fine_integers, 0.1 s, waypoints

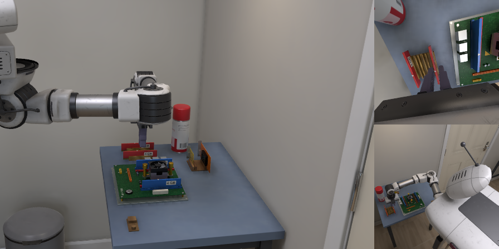R 673 171 70, -1 -1 -100, -23 -97 1, 13. Base. Camera 99 -1207 725, 44 82 -36, 89 -46 6
67292,17140,7027,31125,-3610,-173,1291,0,0,0

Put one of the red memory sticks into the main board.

67356,17842,6772,31176,-3626,-121,1291,-6,-3,-1
